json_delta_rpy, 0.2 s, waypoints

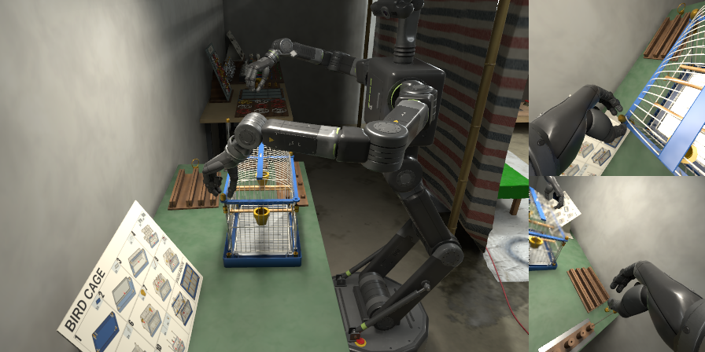R 492 -291 375, 26 22 -94, 72 60 35, 17, tips 15 31 124, 24 63 125, 7 63 125, -10 41 65, -21 39 60. L 568 379 252, 0 0 -100, -90 43 0, 24, tips 15 -27 125, 23 -66 125, 6 -66 125, -10 -40 66, -21 -39 59. Base. Camera 443 1301 752, 1 -90 -44, -100 0 -2

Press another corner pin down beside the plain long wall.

{"right": {"position": {"x": 0.0, "y": 0.0, "z": -0.1}, "rotation": {"roll": 0.1, "pitch": 0.0, "yaw": 0.0}, "thumb": {"thumb_x": 0.0, "thumb_y": 0.1, "thumb_z": 0.0}, "ring": {"ring_x": -0.1, "ring_y": 0.1, "ring_z": -0.1}, "little": {"little_x": 0.0, "little_y": 0.0, "little_z": -0.3}}, "left": {"position": {"x": 0.3, "y": -0.4, "z": -2.3}, "grip": 0.24, "thumb": {"thumb_x": -0.2, "thumb_y": -0.3, "thumb_z": 0.2}, "index": {"index_x": 0.1, "index_y": 0.7, "index_z": 0.0}, "middle": {"middle_x": 0.0, "middle_y": -0.1, "middle_z": 0.0}, "ring": {"ring_x": 0.0, "ring_y": -0.4, "ring_z": 0.2}, "little": {"little_x": 0.2, "little_y": 0.0, "little_z": 0.1}}, "base": {"forward": 0.1, "left": 0.2, "turn_left": 0.0}}
